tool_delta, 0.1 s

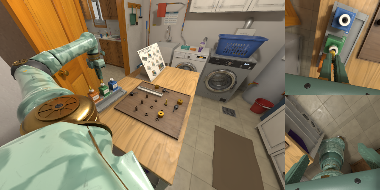R 354 229 22, 0 100 0, 57 0 -82, 110. L -286 311 573, -1 100 0, 87 0 -49, 7. Base. Head 55 39. Camera 489, 0 63 78, 100 0 0

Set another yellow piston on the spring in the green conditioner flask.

R500500500 L499503506500500500501 B500500500
